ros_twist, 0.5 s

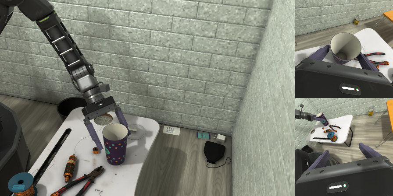R 441 -70 465, 16 76 -63, 93 -33 -17, 110. L 405 546 352, 72 9 -69, 12 -99 0, 104. Camera 1058 241 1073, -67 45 -60, 53 85 4

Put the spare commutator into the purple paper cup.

right_twist: {linear: {x: 0.000, y: 0.000, z: 0.000}, angular: {x: 0.00, y: 0.00, z: 0.00}}
right_gripper: {position: 0.110}
left_twist: {linear: {x: -0.155, y: -0.065, z: -0.039}, angular: {x: 0.01, y: 0.04, z: -0.35}}
left_gripper: {position: 0.064}
